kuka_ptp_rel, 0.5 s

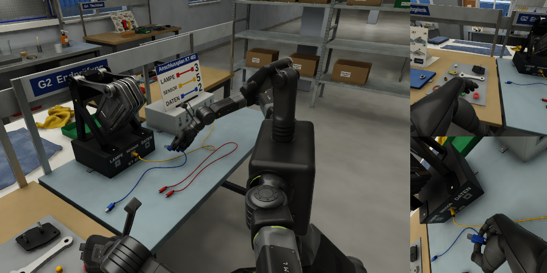R joints 103 73 -107 120 -103 35 -47, 491 -197 82, 28 90 -34, 56 -44 -70, 3, tips 18 33 106, 18 58 108, 7 45 63, -10 43 56, -22 42 51. L joints 90 107 -75 121 -66 48 -148, 379 370 171, 11 -64 -76, -98 -17 0, 96, tips 15 12 123, 21 -106 124, 4 -106 125, -13 -107 122, -28 -104 102. Torso joints 239. Base. Camera 20 753 757, 27 -82 -50, -95 -31 0

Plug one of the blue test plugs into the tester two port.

R: PTP_REL {A1 -3.37, A2 13.89, A3 3.95, A4 -11.49, A5 33.07, A6 6.15, A7 -26.09}
R: GRIP(0.0)
